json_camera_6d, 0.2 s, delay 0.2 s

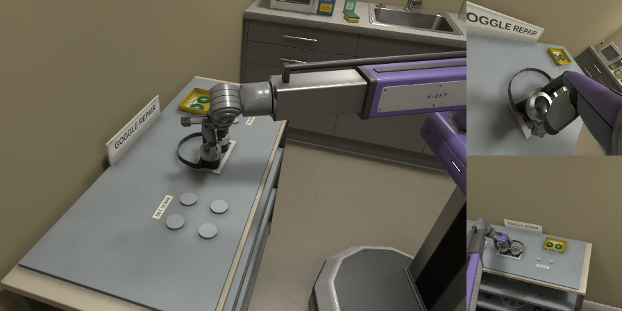R -64 -21 955, -4 80 60, -20 -60 78, 65, tips 14 8 122, 24 88 123, 6 88 123, -8 30 74, -18 31 67. Base. Camera 1467, 5 -80 -60
{"arm": {"position": [-0.064, -0.021, 0.955], "rotation": [-0.978, 0.086, -0.188, -0.202, -0.596, 0.777], "gripper": 0.065, "thumb": [0.014, 0.008, 0.122], "index": [0.024, 0.088, 0.123], "middle": [0.006, 0.088, 0.123], "ring": [-0.008, 0.030, 0.074], "little": [-0.018, 0.031, 0.067]}, "base": [0.000, 0.000, 0.000]}

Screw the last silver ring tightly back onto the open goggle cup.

{"arm": {"position": [-0.063, -0.021, 0.954], "rotation": [-0.437, 0.519, -0.734, -0.898, -0.300, 0.322], "gripper": 0.064, "thumb": [0.014, 0.008, 0.122], "index": [0.024, 0.087, 0.123], "middle": [0.006, 0.087, 0.123], "ring": [-0.009, 0.032, 0.078], "little": [-0.018, 0.033, 0.071]}, "base": [0.000, 0.000, 0.000]}
